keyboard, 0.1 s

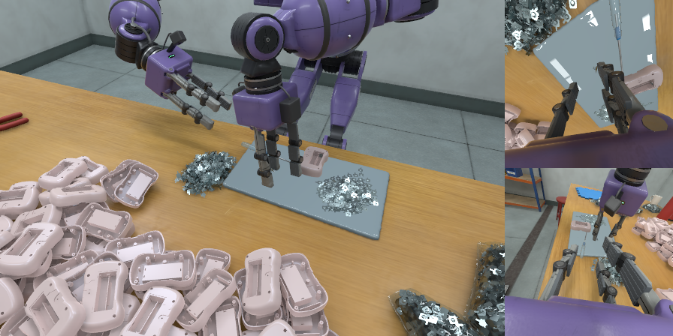R -73 348 646, 79 37 -48, -52 0 -85, 44. L 54 406 502, 17 98 -14, 64 -1 77, 44. Camera 1193, 1 63 78, 100 -2 0

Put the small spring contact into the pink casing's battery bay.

L> a2 w2 e1
